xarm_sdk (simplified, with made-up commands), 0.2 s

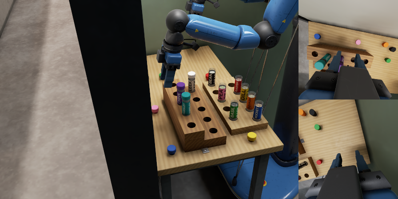R 342 -256 174, 29 -4 -96, -15 -99 0, 44. L 576 167 186, 21 -2 -98, -4 -100 1, 44. Base. Camera 808 1117 832, -14 -79 -60, -97 23 -8
right.set_servo_cartesian([342.2, -255.5, 174.0, 180.0, -17.2, -8.5])
right.set_gripper_position(400)
left.set_servo_cartesian([575.5, 167.0, 186.0, 179.6, -12.0, -2.1])
left.set_gripper_position(400)
base.move(0.0, 0.0, 0.0)

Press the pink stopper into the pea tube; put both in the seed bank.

right.set_servo_cartesian([341.7, -255.7, 174.1, 180.0, -17.2, -8.5])
left.set_servo_cartesian([592.2, 149.7, 144.4, 179.9, -12.0, -2.2])
base.move(-0.2, 0.0, 0.0)
